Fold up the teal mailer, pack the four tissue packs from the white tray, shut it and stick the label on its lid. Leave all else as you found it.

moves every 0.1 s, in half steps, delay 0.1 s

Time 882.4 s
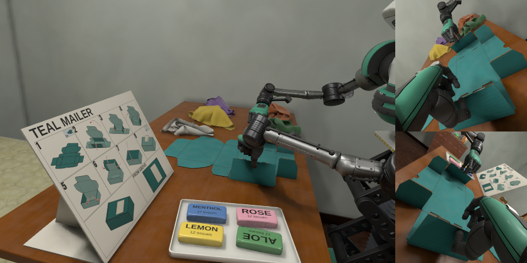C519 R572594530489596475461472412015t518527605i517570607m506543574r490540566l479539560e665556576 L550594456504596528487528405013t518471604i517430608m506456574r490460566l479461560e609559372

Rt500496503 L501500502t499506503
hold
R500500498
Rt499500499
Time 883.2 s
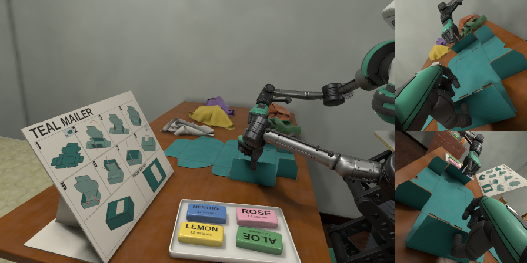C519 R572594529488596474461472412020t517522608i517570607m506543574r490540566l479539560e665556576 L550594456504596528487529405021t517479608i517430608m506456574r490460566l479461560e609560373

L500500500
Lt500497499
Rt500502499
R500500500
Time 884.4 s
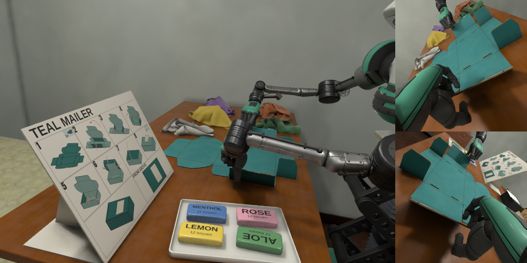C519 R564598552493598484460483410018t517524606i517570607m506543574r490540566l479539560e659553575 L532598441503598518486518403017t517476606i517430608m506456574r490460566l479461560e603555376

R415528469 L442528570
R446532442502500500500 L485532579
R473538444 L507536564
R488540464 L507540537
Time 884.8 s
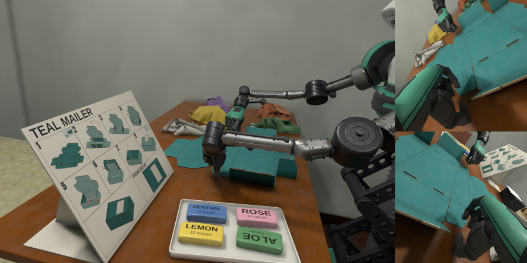C519 R549605545494599484460483410018t517524606i517570607m506543574r490540566l479539560e640552563 L522605455503598517486517403018t517476606i517430608m506456574r490460566l479461560e592552396

R495530486 L503530513
R497514495 L501514504
Rt500500501
hold
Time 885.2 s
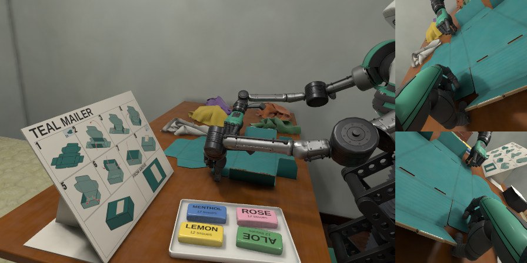C519 R548609542493599485460484410018t517524605i517570607m506543574r490540566l479539560e638554560 L523609458502599517486517402017t516476606i517430608m506456574r490460566l479461560e592553400

Lt501501501
R496506491t499499502 L502504511
R491502479 L503502521
R488502474 L506500526t501501501
R491502477 L505500522
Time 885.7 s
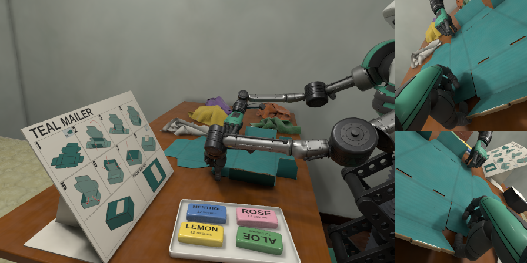C519 R547608540493599485460484410018t517524606i517570607m506543574r490540566l479539560e637554559 L523608460502599517486517402018t517476606i517430608m506456574r490460566l479461560e592554400

R496496483 L504496515
R497492485e499496504 L505490514
R495484486t500503499 L505482514
R496472485t501505498 L505472514t500496498
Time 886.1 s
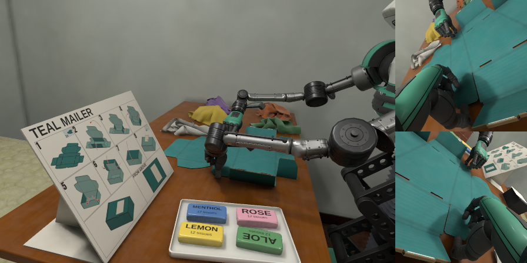C519 R546607539494599486460484410022t516520609i517570607m506543574r490540566l479539560e637554559 L524607461502599516486516402022t517480609i517430608m506456574r490460566l479461560e592554400

R496462481t501506497 L506464518t500495497
R495458476t501508496 L508458525t500494497
R491460469t502509496 L508458533t501493496e495490497
R489464462t502510496 L511464538t501492497
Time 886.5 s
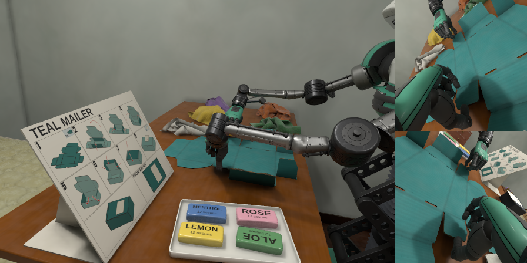C519 R545600537493599486460484410023t515519608i517570607m506543574r490540566l479539560e637552561 L524600464502599516486517402023t516481608i517430608m506456574r490460566l479461560e592553399

R488476456496498501500t502510497 L512476542505500497500t501491497
R488490456491500502500t502509498 L512490544507500498500t501492498
R487504452487500503500 L513502548511500497500
R485514451485500504500t502503501 L514514553517500496500
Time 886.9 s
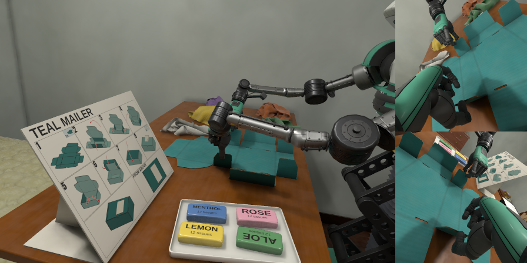C519 R543593529491598482460480411013t516529602i517570607m506543574r490540566l479539560e636551560 L527593471502598520487520403014t517472602i517430608m506456574r490460566l479461560e591552399

R484524447482500506500t502498503 L515524557520500495500t501501502
R483528442482500508500t502495504 L517530558520500495500t500505504
R486524447484500508500t501495503 L514524551517500498500t500504504
R493532461488500505500t500495503 L514532536513500499500t500504504
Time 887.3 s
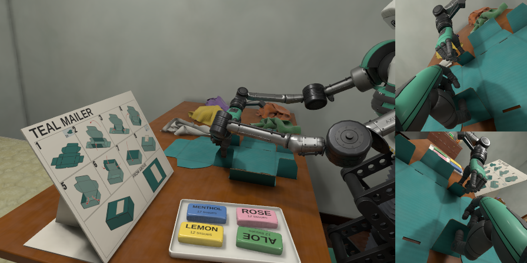C519 R539597517487595470462468413014t518528605i517570607m506543574r490540566l479539560e635556555 L530597483505594532487533406014t517472604i517430608m506456574r490460566l479461560e593556404

R495538476493500502500t499496502 L509536523508500500500t500504503
R497536487t499496501 L503536513
R498526493t499497501 L501526506t500503501
hold
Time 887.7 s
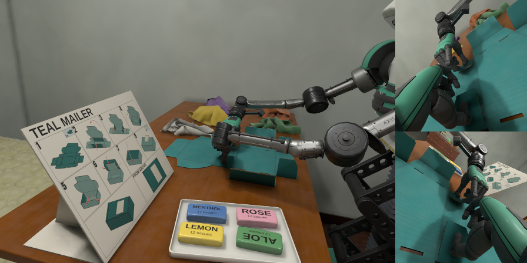C519 R539605512486593466462463415019t518523607i517570607m506543574r490540566l479539560e633558550 L531605488505593537488537408018t517476607i517430608m506456574r490460566l479461560e595558409

Rt499499500
Lt500501500
R500502502t499499500
R504482515 L497482487
R508452533e514488536 L492452467
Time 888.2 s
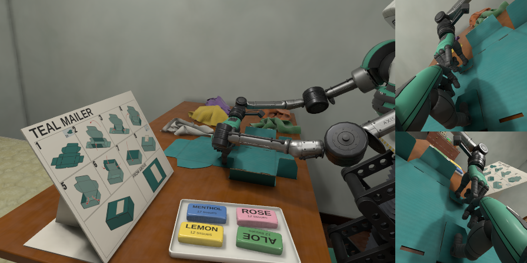C519 R538605512485593467462464415019t517523607i517570607m506543574r490540566l479539560e633558549 L531605488505593537488537408019t517477607i517430608m506456574r490460566l479461560e595559410

R516424553500500500500t499500500e520478552 L486424447498500500500
R521412565504500499500t500501500 L486414433494502501500t500499499
R520426552512494493500 L490428446485506501500
R514454526520486484500 L497454470476512496500
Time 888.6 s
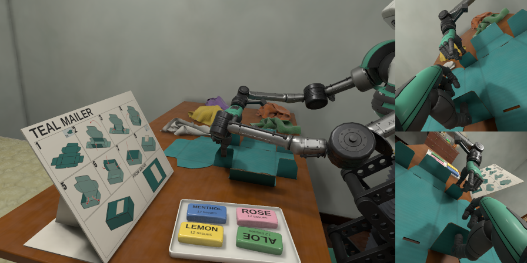C519 R541592522485594468462465414019t516523607i517570607m506543574r490540566l479539560e637555559 L529592478505594535487535407019t517477607i517430608m506456574r490460566l479461560e593556401

R506472508524482477500 L501472488468516494500
R506476501527482476500 L501474494465518493500
R509474498526482478500 L507474498465518493500
R511472497526482478500 L509472496466518494500
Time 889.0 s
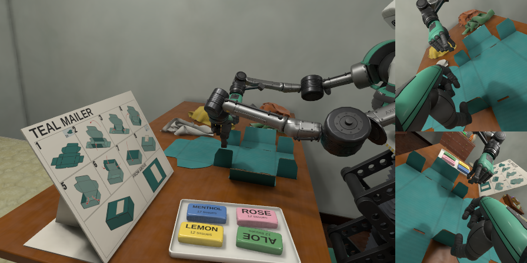C519 R544584526502599483468484406019t517523607i517570607m506543574r490540566l479539560e630545558 L529584473510598514478516404018t517477606i517430608m506456574r490460566l479461560e588547404

R509480498518486484500 L507480498476514496500
R502490499 L502490499
hold
hold
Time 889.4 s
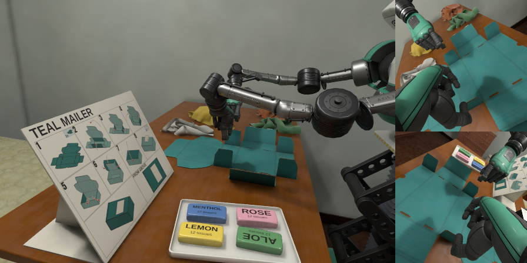C519 R546580526513599497476500403019t517523607i517570607m506543574r490540566l479539560e624539554 L530580472513599496469501405018t517477606i517430608m506456574r490460566l479461560e585539411

hold
Lt500501502i500498503m500500502
Lt501507510i500490512m499499515r500501505l500500502
Lt502520517i501476517m498481539r499495531l501503517
Lt499529514i502470511m498457546r497466553l498486542
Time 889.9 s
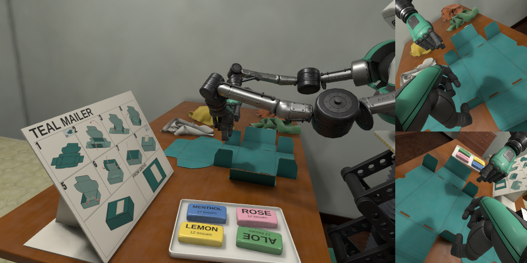C519 R546580526513599496476500403019t517523607i517570607m506543574r490540566l479539560e624539554 L530580472513599496469501405026t518481613i516422617m505457585r490461570l479461561e585539411

Lt498526506i504481504m499447532r495438546l493451544
Lt498516500m500461512r498442522l490437524
Lt498507499i502496500m500478501r502470504l495452500
Lm500488499r502487498l500481494
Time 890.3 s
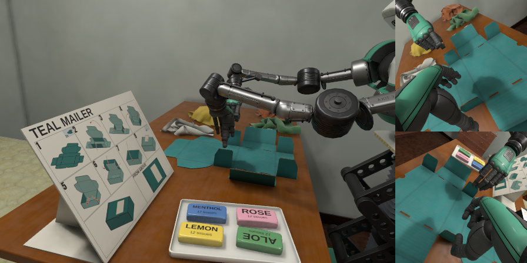C519 R546580527513599496476500403019t517523607i517570607m506543574r490540566l479539560e624539554 L530580472514599496469501405095t516511623i520397625m504402626r486402623l471409608e585539411

Ll501492496
Lm500497500
Rt501499503i499503505m500500503r500500501
Rt501491512i499513514m499501518r500498510l500500502
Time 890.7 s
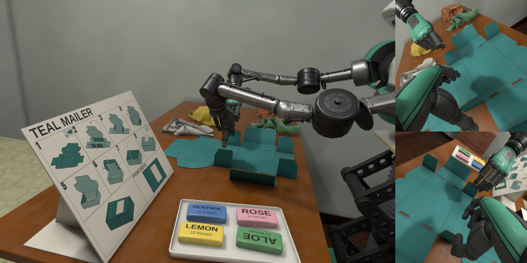C519 R546580527513599496476500403019t517523607i517570608m506543574r490540566l479539560e624539554 L530580472514599496469501405096t515512623i521394624m504394625r488394621l472397603e585539411

Rt500477517i501526517m498520540r498508536l501499522
Rt499469512i503528510m498554545r497540553l498520545
Rt500476505i505517503m499553530r495567541l491554542
Rt499488500i504508499m500536509r498552518l492559520
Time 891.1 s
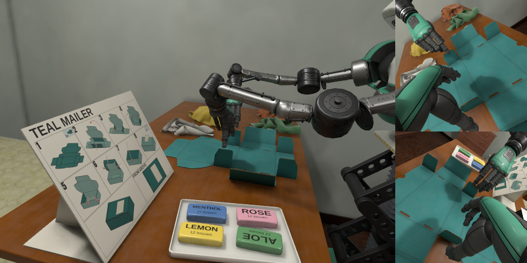C519 R546580527513599496476500403078t517496624i518601625m504577623r487561615l478547597e624539554 L530580472514599496469501405096t515512623i521394624m504394625r488394621l472396603e585539411

Rt498495499i502503499m500518500r501530500l495543497
Rr502510499l500519493
Rm500506500r501506499
Rt500503501i500498500m500495500r500496500l501491504 L502500500t500497501i500508501m500503500r500504500l500503502
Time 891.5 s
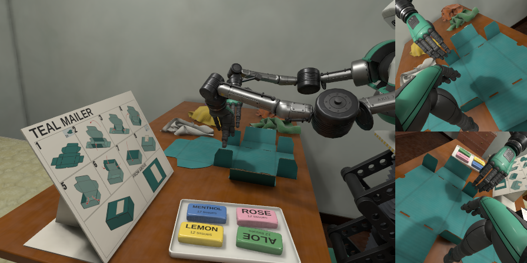C519 R546580527513599496476500403096t515488623i521602625m504605625r487606622l472602603e624539554 L530580472514599496469501405096t515512623i521394624m504394625r488394621l472396603e585539411

R500506500t500509501i500493500m500488500r500489500l501493504 L502506500t500492501i500513501m500509500r500509500l501507504
R500512500t500511501i500492500m500488500r500488500 L500512500t500489501i500515501m500512500r500512500l501509505
R500522500t500512500i500493499m500488500r500489500l500496502 L500520500t500488500i501513500m500512500r500512500l500509504
R500526498t500511500i500492499m500488500r500489500l500491503 L500526500t500489500i501512500m500512500r500512500l500510503
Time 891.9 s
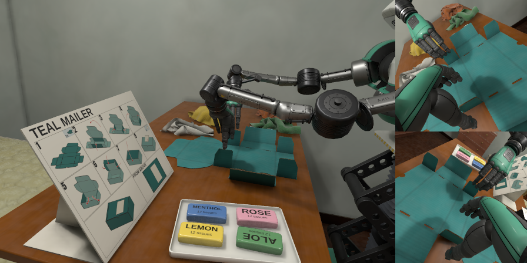C519 R546582527513599496476500403080t515498625i521593626m504594625r487595622l472596607e624539554 L530582472514599496469501405080t515502624i521409625m504404625r488405621l473405607e585540411

R500532498t500512500i500490500m500488500r500489500l500489502 L500532498t500488500i500512500m500512500r500512500l500512502
R498532500t500512500i500489500m500488500r500488500l500489501 L500532498t500487500i500512500m500512500r500512500l500511500
R498532500t500511500i500489500m500488500r500488500l500489500 L500532498t500488500i500511500m500512500r500512500
R500528500t500510500i500489500m500493500r500488500l500489500 L500528500t500489500i500505500m500512500r499511500l500507499
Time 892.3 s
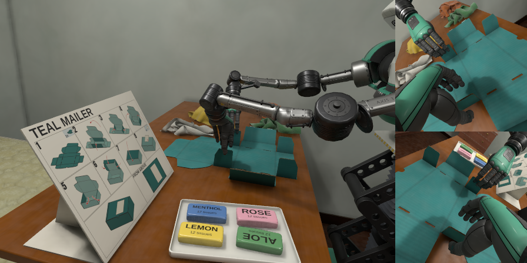C519 R546589526513599496476500403052t515513624i521581626m504578625r487580622l472582609e624541552 L530589472514599496469501405050t515487624i521425625m504419625r488420621l473421610e585542412

R500524500t500509500i500495500m500495500r500495500l500496500 L500524500t500491500i500504500m500505500r499505500l500504500
R500520500t500503500i500494500m500497500r500496500l500496500 L500518500500498502500t500497500m500505500r500504500l500505500
R500514498t500503500 L500512500t500497500
R500508498t500502499 L500508498t500497500i500502500
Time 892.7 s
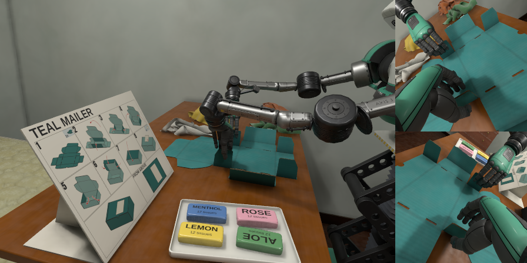C519 R546594527513599496476500403035t515521625i521572626m504571625r487571622l472574609e624542551 L530594471513599496470500405034t515478624i521430625m504428625r487428622l473426609e586543413

Rt501510498i500494499m500497499 Lt501490498i500505499m500503499
Rt500502500i500498500m500499500 Lt500499500i500499500m500501500
Rt500498501r500499500 Lt500501500i500500501
Rt499501501i500495500m500495500r500493500l500494500 Lt499498501i500505501m500505501r500506500l500506500
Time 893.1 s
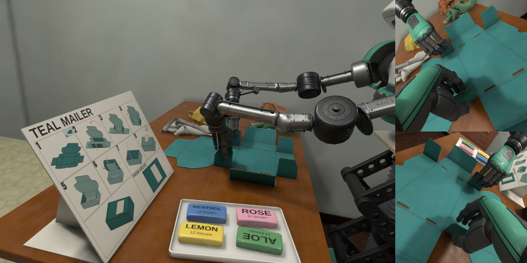C519 R545594526513599496476500403027t515526624i521567625m504569625r487570622l472573609e624543550 L530594471513599496470500405026t515473624i521432625m504431625r488429621l472427609e586544413

Rt500508500i500489500m500489500r500488500l500488500 Lt500490500i500512500m500511500r500512500l500512500
Rt500512500i500494500m500488500r500489500l500488500 Lt500489500i500508499m500512500r500512500l500512500
Rt500507500i500494500m500495500l501494500 Lt500496500i500506499m500506499r500505500l500505500
Rt500504500m500497500l501497500 Lt500497500m500503500r500503500l500503500
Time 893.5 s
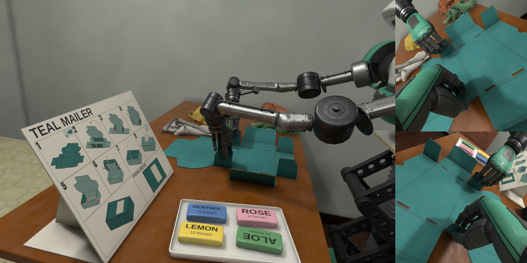C519 R545594526513599496476500403011t515534624i521560626m504558625r487559622l472561609e624543550 L530594471513599496470500405008t515465624i521441625m504442626r488441622l472439609e586544413

Rt500502499i500497499 Lt500497499i500503500m500501500
Rt501509497i500494498m500496499 Lt501490496i499506498m500503499r500502500
Rt501515495i500492497m500495498r500497500l500498500 Lt500498500i500501500m500501500r500503500l500502500
Rt502522491i499488496m500493497r500494500l500494500 Lt501491497i500504498m500503499r500506500l500506500
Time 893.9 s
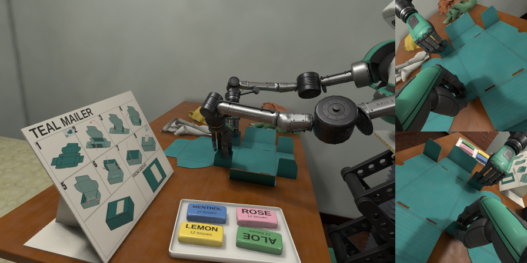C519 R545594526513599496476500403001t516539623i521555625m504555625r487557622l473559609e624543550 L530594471513599496470500405001t516460623i521445625m504444625r488443622l472441609e586544413

Rt504531483i499482491m501491495 Lt502478491i499512495m500506497
Ri499481491 Lt504467482i499518491m500509495
Rt504530483i500480490m501490495r501493497l500498500 Lr501507497
Rr501492496 Li501519492m501509496r501508496
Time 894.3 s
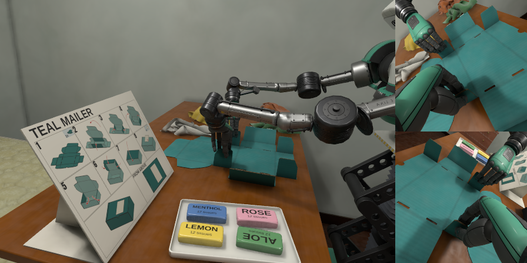C519 R545594526513599496476500403000t515542622i519554624m505554624r487554623l473553610e624543550 L530594471513599496470500405000t514458622i517446624m503445624r487446623l472446609e586544413

Lt506470483i503519492
hold
hold
hold
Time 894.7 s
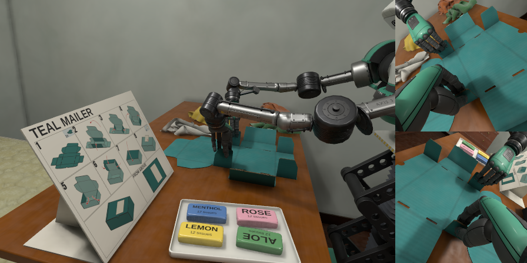C519 R545594526513599496477499403000t516542622i521554625m505554624r487553622l472552610e623543550 L530594471513599496470501405000t516458623i521446625m504446625r487447622l472447609e586544413

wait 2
R501498502 L500498498
hold
R500500502502500499500
R500500500
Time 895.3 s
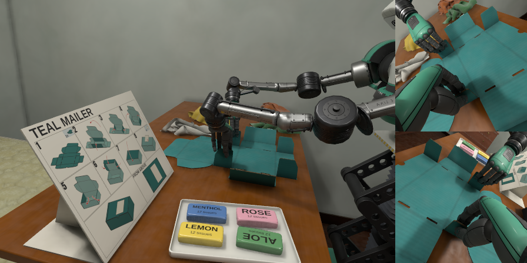C519 R546594526513599496477499403000t516542622i521554624m505554624r487553622l472552610e624543550 L530594471513599496470501405000t516458623i521446625m504446625r487447622l472447609e586544413

R500498500500500500500
hold
R504500501502502507500 L502500499501500506500e500502482
R506500499505502514500 L507500498503500513500
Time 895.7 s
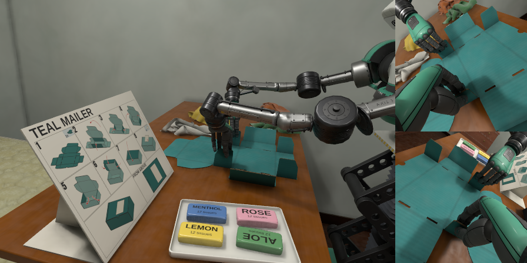C519 R545594526513599497477500403000t516542622i521554624m505554624r487553622l472552610e623542550 L530594471513599497470501405000t516458623i521446625m504446625r487447622l472447609e586544413

R515498497508502527500 L516500494506500526500
R522498495511502538500e575536572 L525498492511500538500t503470484
R530498495515502549500 L531500489515498549500
R535500492517500558500 L538502489515498555500
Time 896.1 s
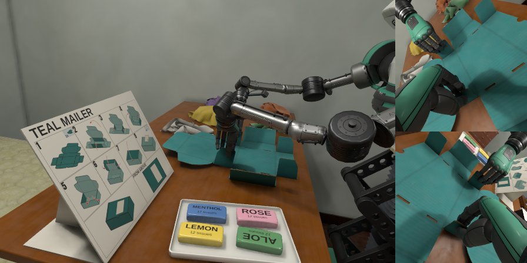C519 R548594526491600503476501403000t516542622i521554624m505554624r487553622l472552610e633548560 L532594470491600502470500405000t516458623i521446625m504446625r487447622l472447609e590550399

R539506493516500560500 L540506489516500560500
R539510493516500560500 L540512489516500560500
R535516492516502560500 L538516489516500560500
R533520492517502556500 L535522490515500555500
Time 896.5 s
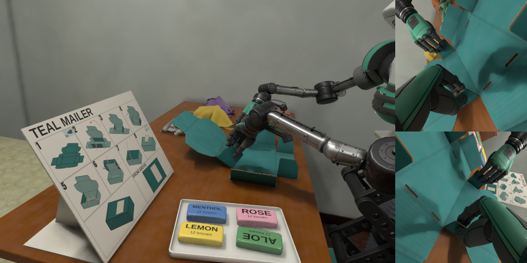C519 R554594524451586514476502403000t516542622i521553624m505554624r487553622l472552610e654554573 L538593469451586513471498404000t516458623i521446625m504446625r487447622l472447609e603557378

R522518495511500538500 L524518494511502538500
hold
hold
L498508501
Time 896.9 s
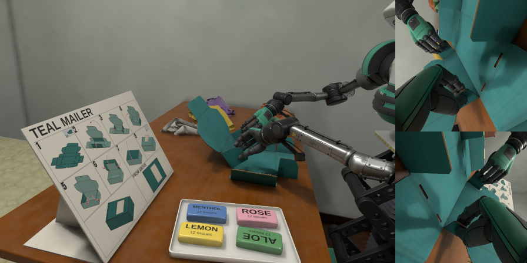C519 R558595523433572519476503403000t516542622i521553624m505554624r487553622l472552610e667555576 L542594468433572519471498404000t515458623i521446625m504446625r487447622l472447609e613559368

R497506503500502500500
hold
Rt504530484i499482491m499491496r502492496
Rt504529485i499483492 L498508500t503471485i499517492
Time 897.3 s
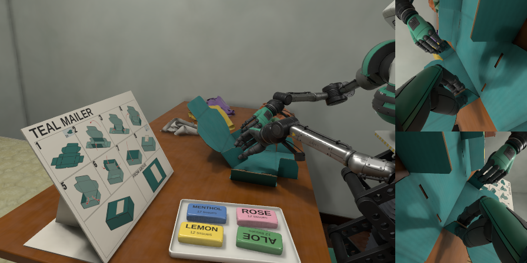C519 R558595523433572519476503403000t516541623i521553624m505554624r487553622l472552610e667555576 L542594468433572519471498404000t515458623i521446625m504446625r487447622l472447609e613559368

R504510501507502498500t503524489i500486494m500493497r502493497 L505512497494498501500t502476488i499514493m500506496
R511516498511504497500t503520491i502487495m501495498r502494497 L513516497487496503500t502480491i501512495m500505497r501506497
R517522496511506497500t503518492i502488495m501496498 L519522496486496505500t503482492m500504498
R520528495509506496500t502517493i499490496r500497499 L522528495489494502500t502484493i500511495r501504498
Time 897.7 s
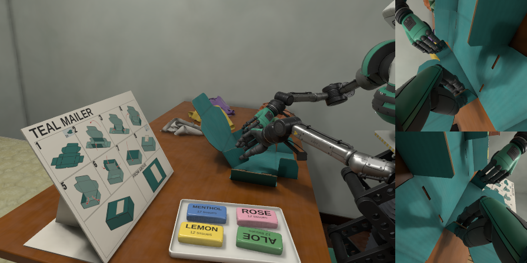C519 R559595522433571523475508404000t515540623i522553624m504553624r488552621l472552610e667556576 L544595468431571514472492404000t515459623i521446625m504446624r487448621l472447609e613559368

R518532494508506494500t502516493m500497499r500499499 L520532495492492500500i499510495m501503499r501502499
R515534496506508493500i499491496m500498499 L515532496493492496500t502485494i499510496
R506530499505506489500t503515494 L507528498492496492500i499509496m500502499r501501500
R493522502502500484500i499492496r500499500 L494520501491500487500t502486494
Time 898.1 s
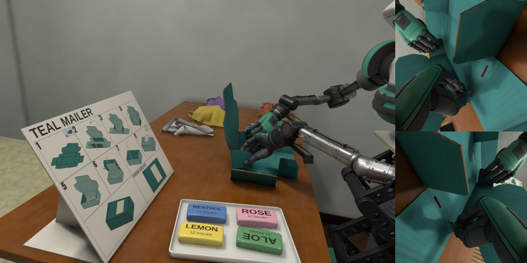C519 R564600521436571529471513405000t515540623i521553624m504553624r488552621l472552610e669558575 L548600467431572508476487404000t514459623i521446625m505446624r488448621l472447609e615562368

R480514507498498481500m500498500r499500500 L481514504492502484500t502486495
R473510510495500478500 L472510506491500479500
R467506510494502476500 L466506506492500475500
R467504510492500473500t502514495r501499500 L465504508492500475500t502486495m500502500
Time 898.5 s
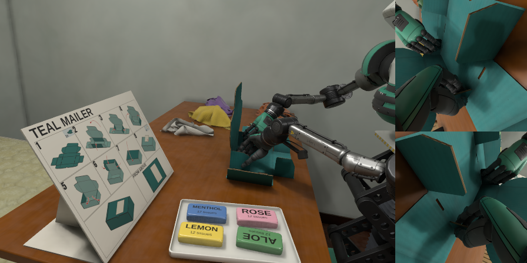C519 R560602522446579528473515405000t516540623i521554624m504554625r487553621l472552610e663558574 L545602467440580504474485405000t514459623i521446625m504446624r488448621l472447609e611561372

R473506508493500478500 L472506506495500480500
R480506505496500485500 L478506505496498485500
hold
hold
